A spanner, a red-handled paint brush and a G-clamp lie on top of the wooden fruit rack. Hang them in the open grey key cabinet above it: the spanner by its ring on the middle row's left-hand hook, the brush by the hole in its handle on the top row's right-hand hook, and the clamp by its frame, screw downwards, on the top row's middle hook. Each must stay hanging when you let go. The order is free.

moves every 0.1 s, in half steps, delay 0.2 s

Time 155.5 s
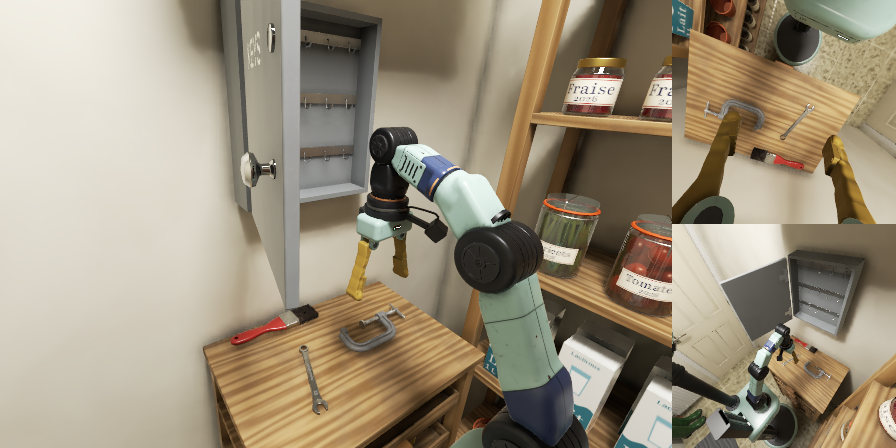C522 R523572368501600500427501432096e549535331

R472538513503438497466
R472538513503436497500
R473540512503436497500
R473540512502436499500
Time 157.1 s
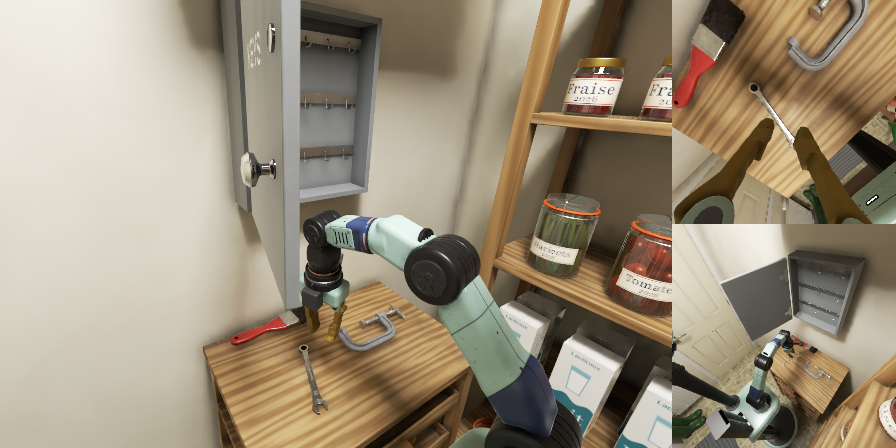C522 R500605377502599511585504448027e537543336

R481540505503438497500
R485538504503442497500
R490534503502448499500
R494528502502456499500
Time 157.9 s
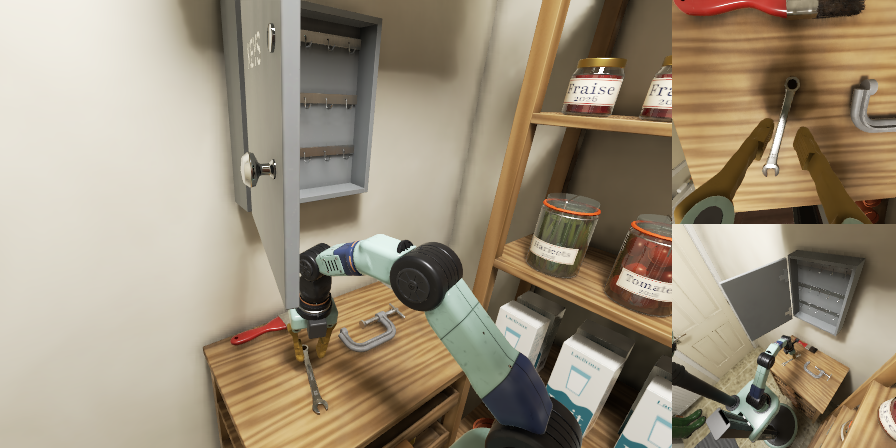C522 R494621379496599513596500528027e533547339

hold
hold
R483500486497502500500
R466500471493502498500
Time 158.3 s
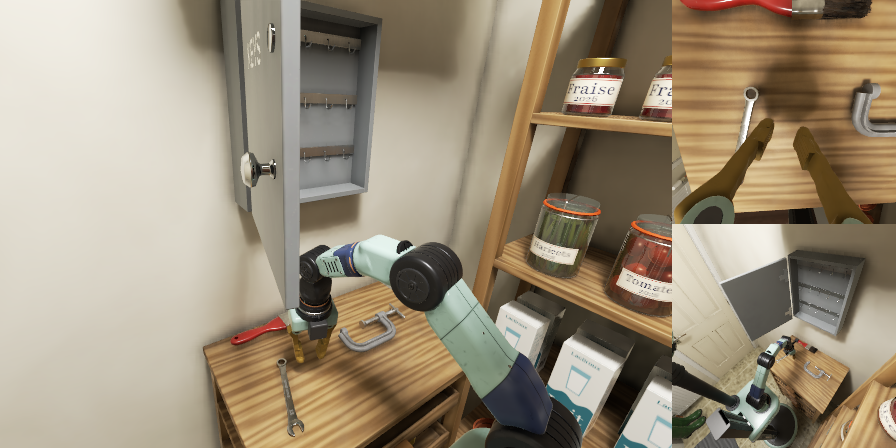C522 R494622379496599513595500532027e533548339

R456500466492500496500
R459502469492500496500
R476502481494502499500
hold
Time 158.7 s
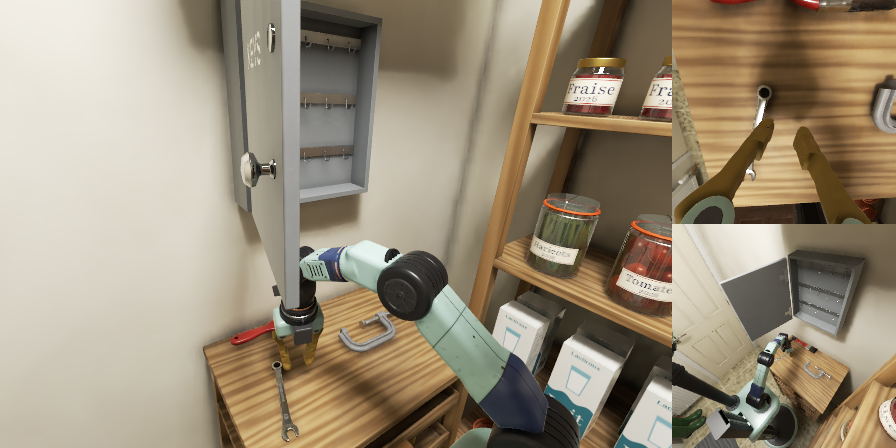C522 R487622373498600509595499531027e529551338

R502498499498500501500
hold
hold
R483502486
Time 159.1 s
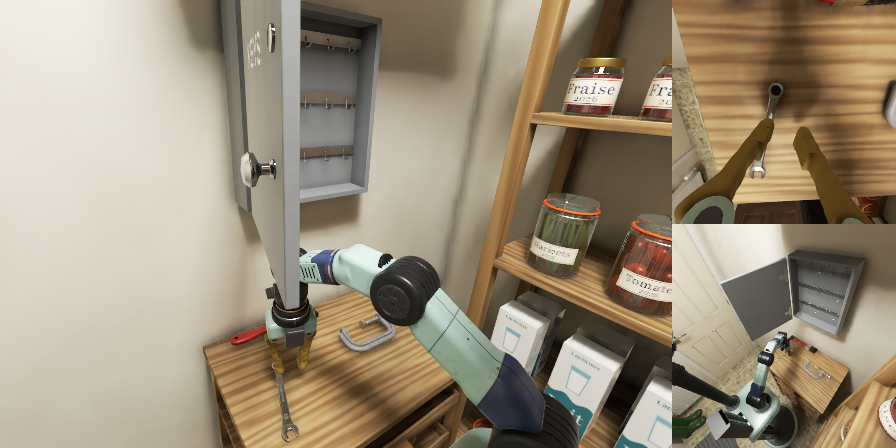C522 R485622371498600507595500530027e527553338

R469504471
R475524476
R492542491
R500544500
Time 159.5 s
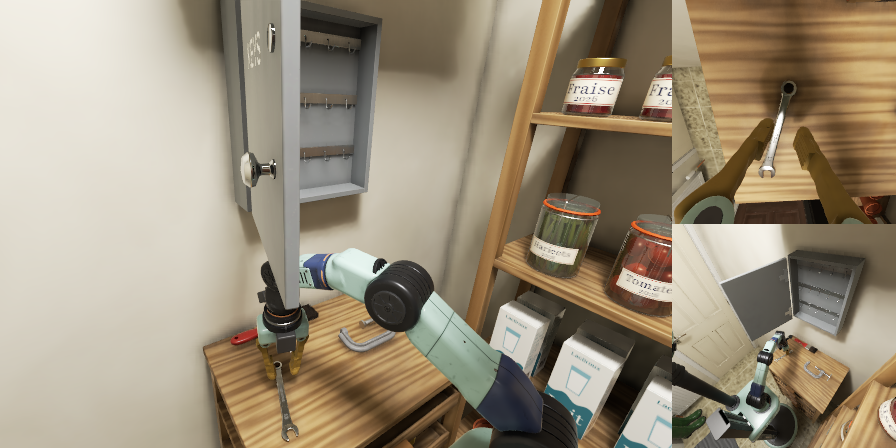C522 R482622368498600507595500530027e525554337

R501534502
R501522502
R500512500
R500506500
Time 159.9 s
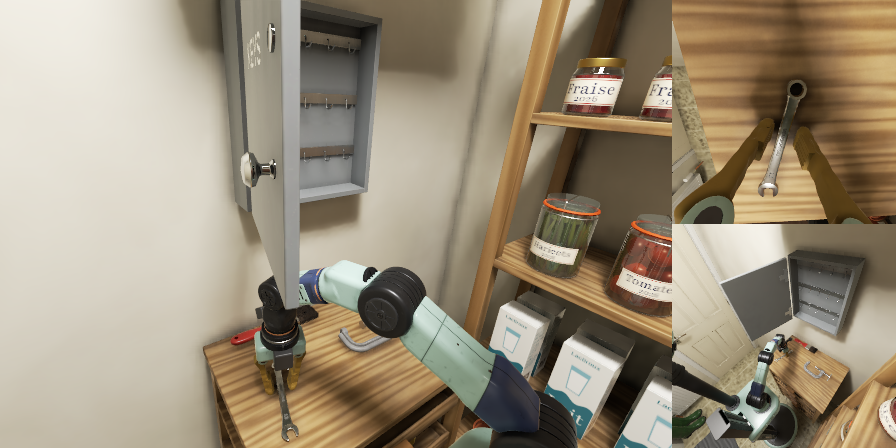C522 R481631367498600507595500530027e523557337

hold
R500506500500500500490
R500506500500500500490
R500506500500500500490
hold
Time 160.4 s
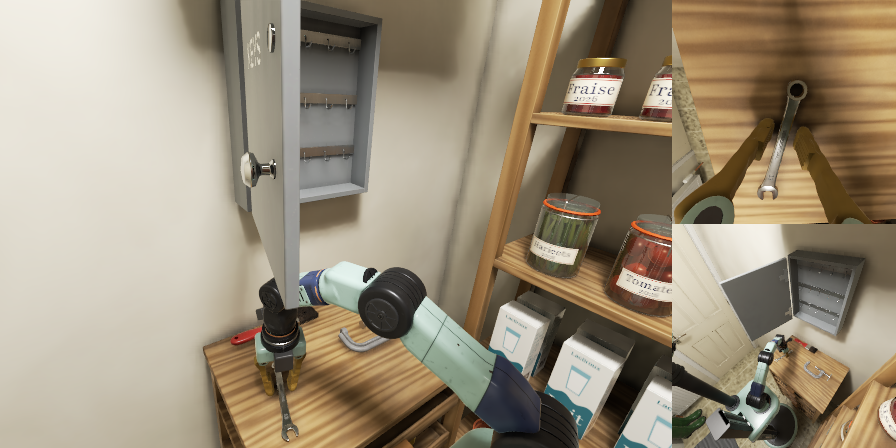C522 R481632367498600507595500530027e523557337

R497504500500500500484
hold
hold
hold
hold
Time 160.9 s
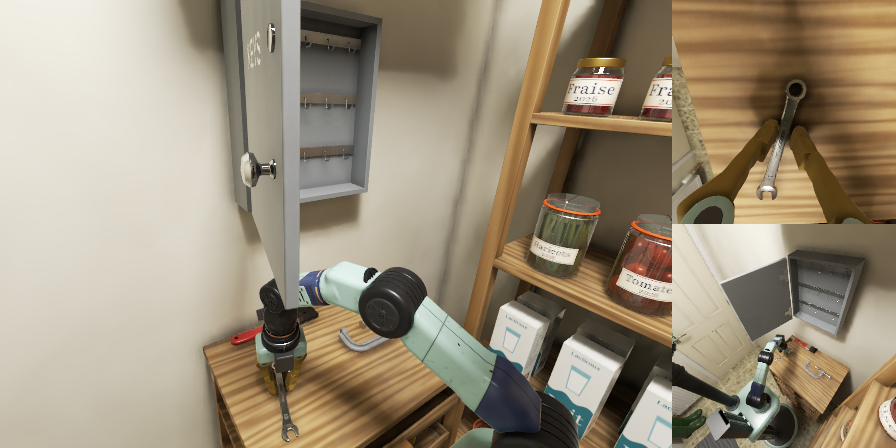C522 R481632367498600507595500530017e523557337

hold
hold
hold
R497486500
R498468501498500501500
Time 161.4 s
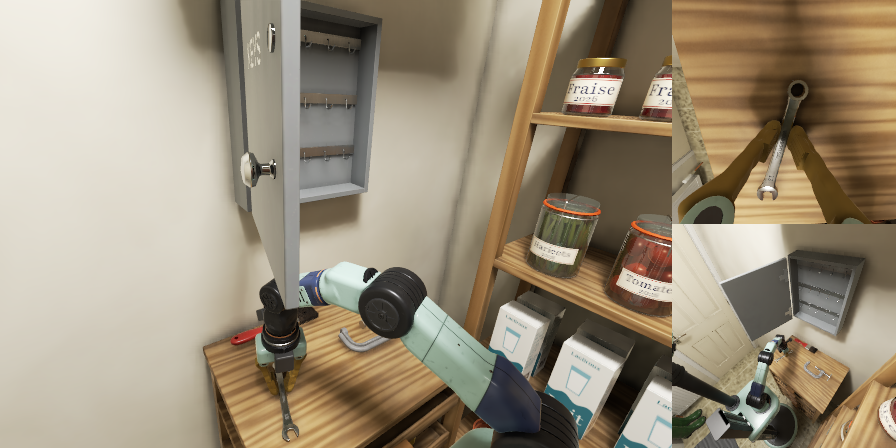C522 R481632367498600507595500530011e523557337

R504462502498500507500
R511464504500500513500
R519452508507500521500
R525436511513500523500
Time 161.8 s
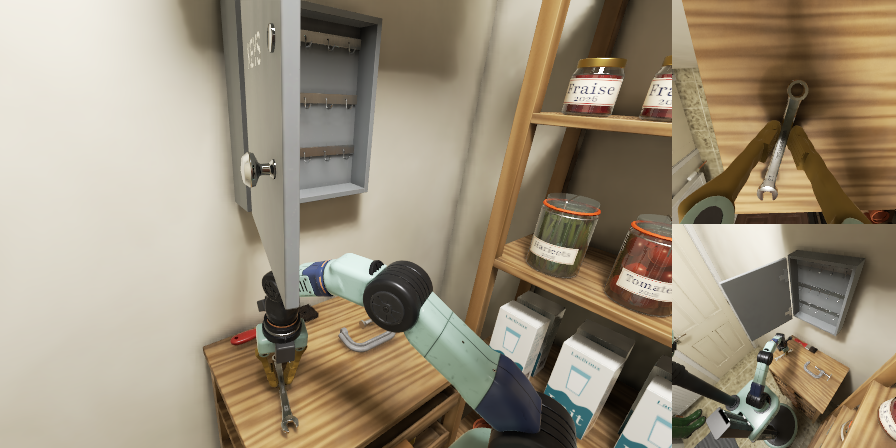C522 R481626368494600507595504530011e525554337

R526416510523500522500
R526400510535498520500
R522396511544494518500
R516400516548492518500
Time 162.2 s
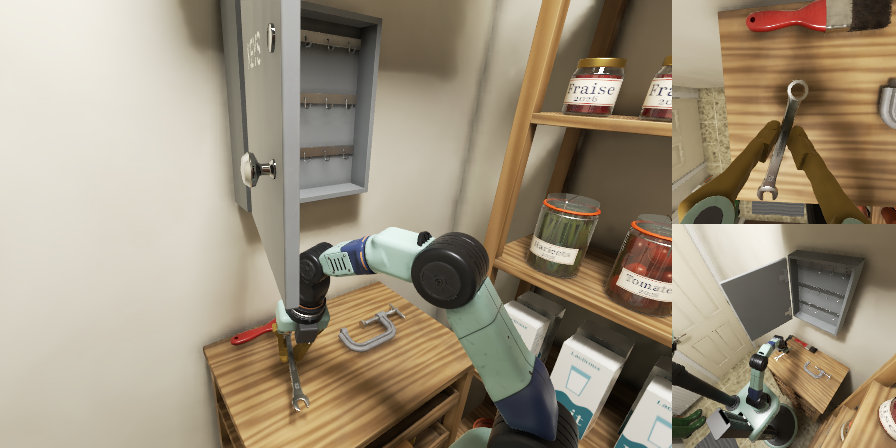C522 R486610370477595520593516532011e537540331

R508412525549490519500
R501422533551488521500
R495428538549484522500
R492432540546480524500
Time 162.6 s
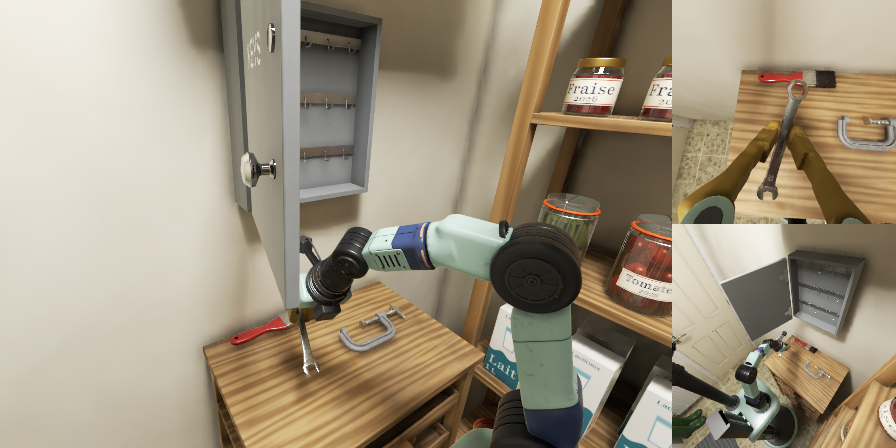C522 R489590374461578549588516544011e552532319

R492434540539476522500
R492438538534476519500
R494452528524484514500
R497464518518490509500
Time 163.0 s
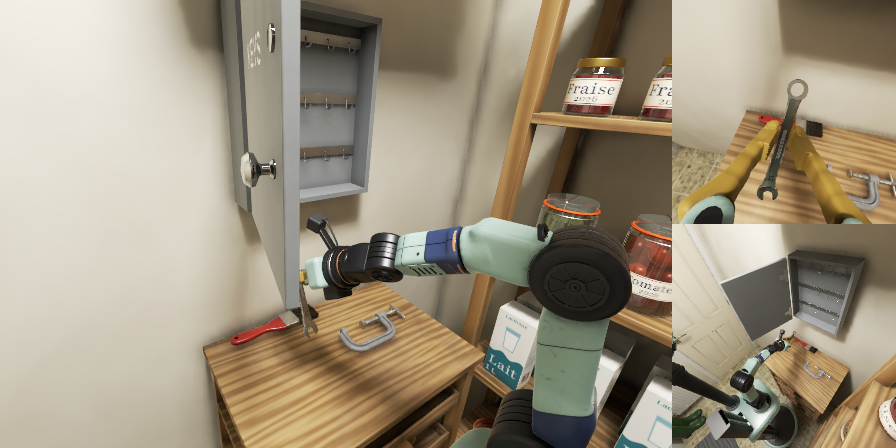C522 R487576382441552562577513562011e560530315

R488442526522484511500
R478416533530478514500e493502511
R473412533529480513500
R468424524523484512500
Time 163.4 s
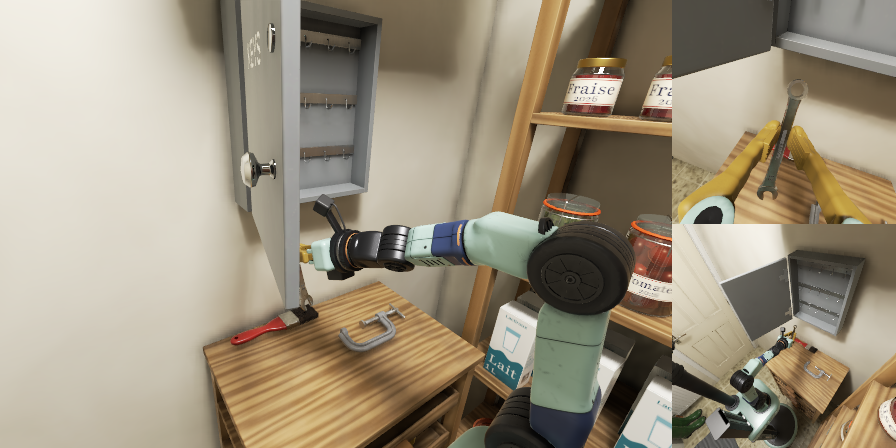C522 R484564387429536561567508573011e560529315

R466434518519488510500
R470450514514492507500
R484470508508496504500
R495488504
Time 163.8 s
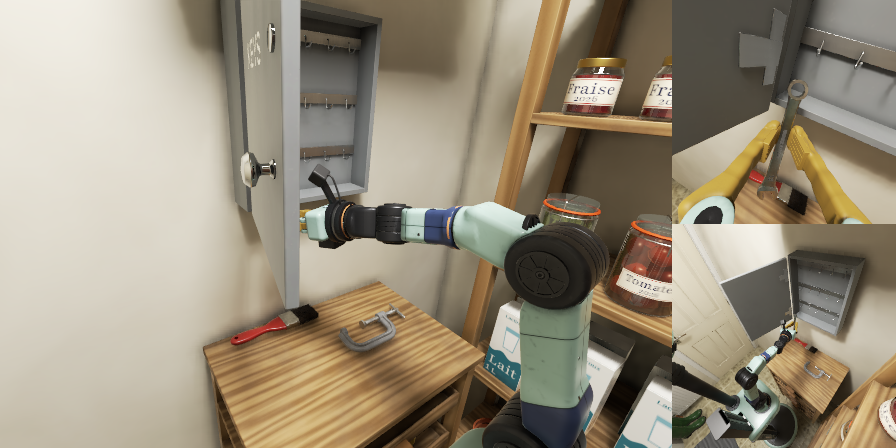C522 R477550392421521557558500581011e557531319

hold
hold
hold
R500494500e500492500
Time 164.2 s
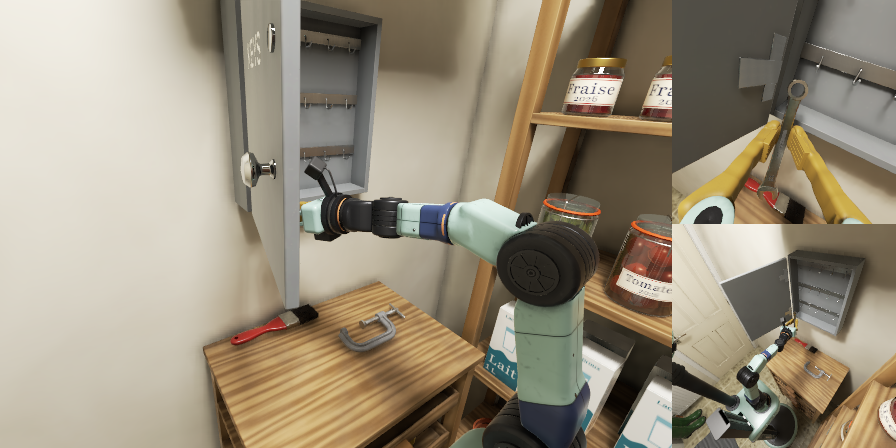C522 R476548393420519556557499582011e556531321

R500480500e500480500
R500466500e500466500
R503456500e500458500
R503446500e502456499
R500448500e500458500
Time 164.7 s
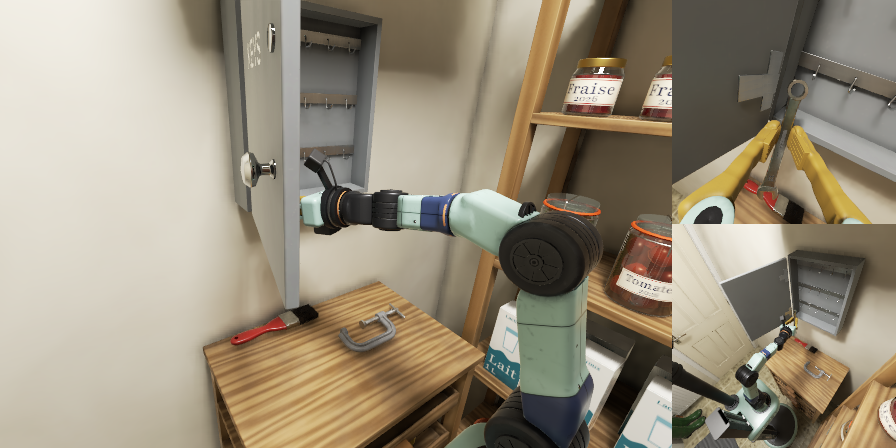C522 R476544393420519557557499582011e556528320

R500456500e500458500
R500456500e500458500
R500456500e500458500
R500458500e500458500
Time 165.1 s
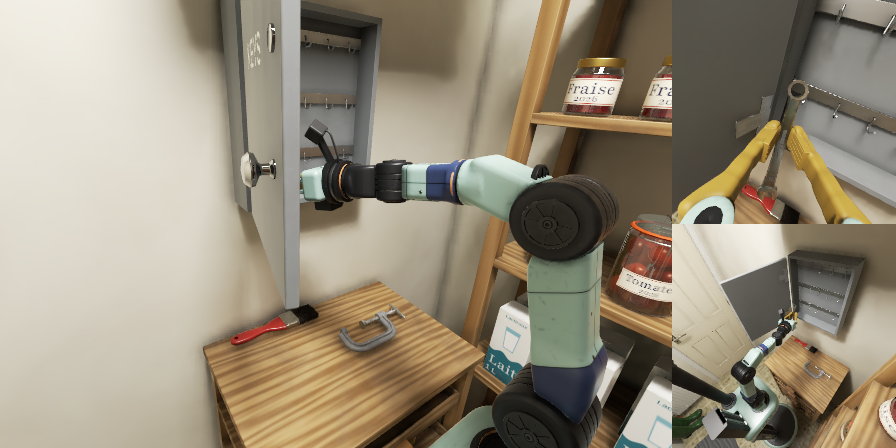C522 R476534393420519557557499582011e556518320

R501458502e500458500
R501458502e500458500
R500458500e500458500
R500458500e502458499
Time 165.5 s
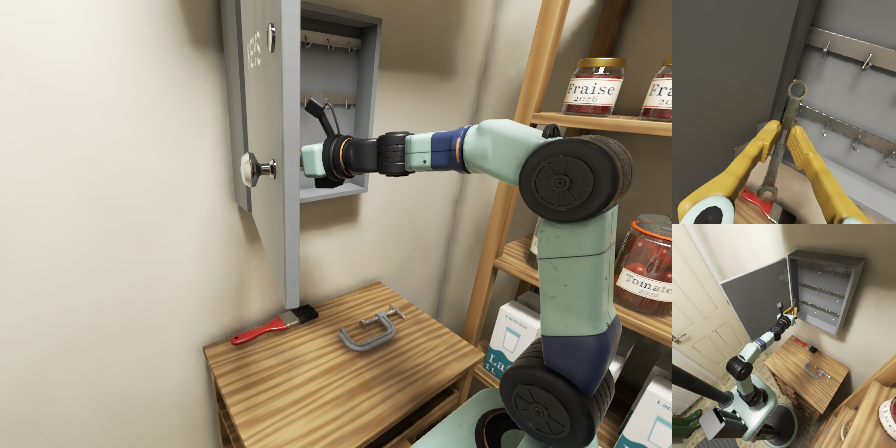C522 R476525393420519557557499582011e556509320

R502458499e502458499
R502464499e500458500
R500478500e500466500
R501492502
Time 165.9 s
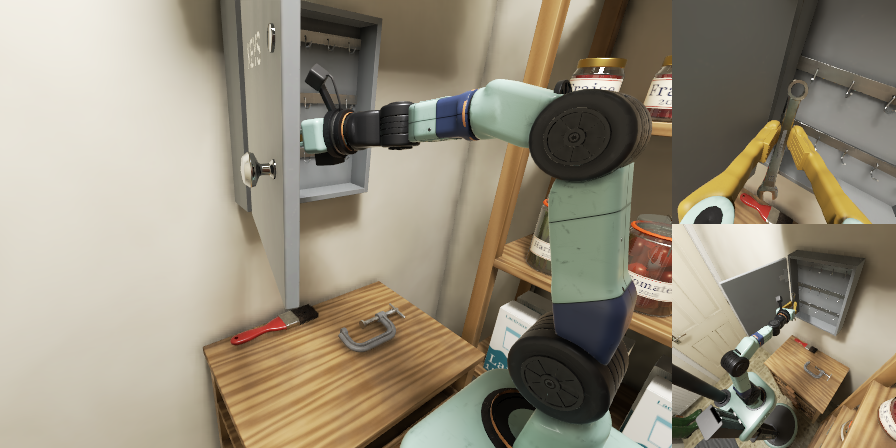C522 R476515393420519557557499582011e556500320

hold
R500500500
hold
hold
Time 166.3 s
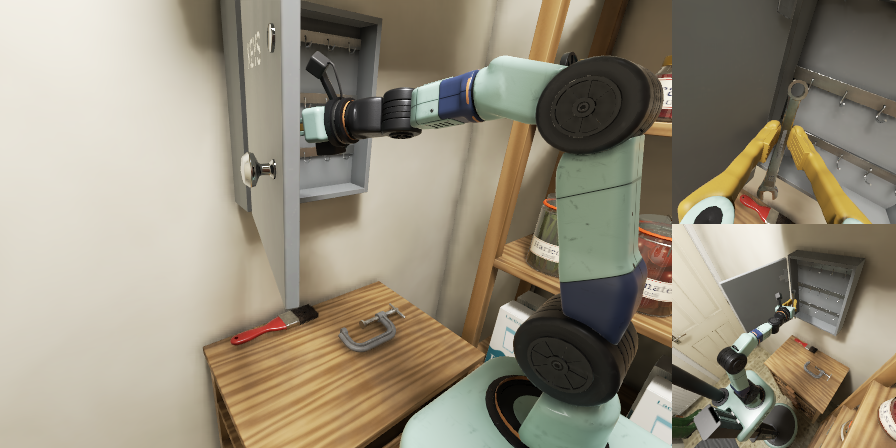C522 R476512393420519557557499582011e556496321

R499506508
R497514518
R487510529
R480500535
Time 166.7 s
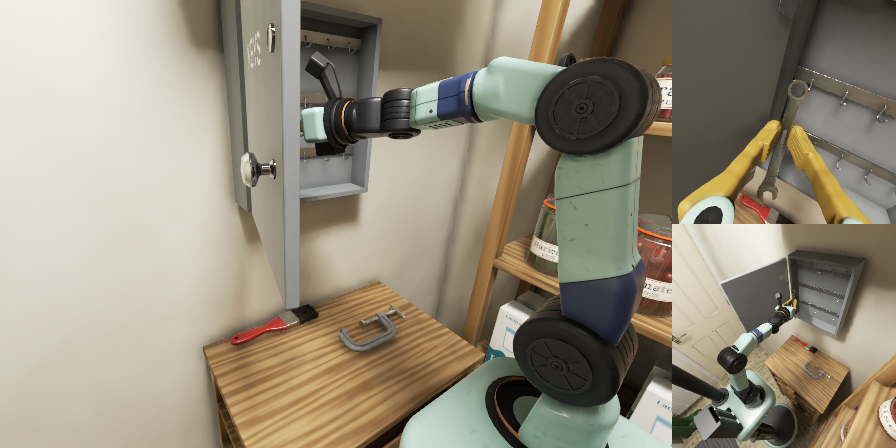C522 R476512393420519557557499582011e556496321

R477498535
R479500531
R483502524503500503500
R488504517504500505500
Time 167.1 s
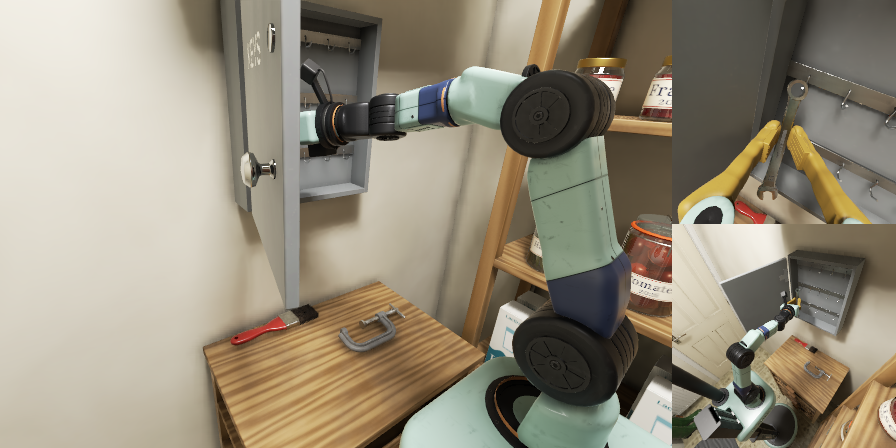C522 R472514400420519556557499582011e551498327

R491506515
R490508513503500503500
R490508510504500505500
R494508508
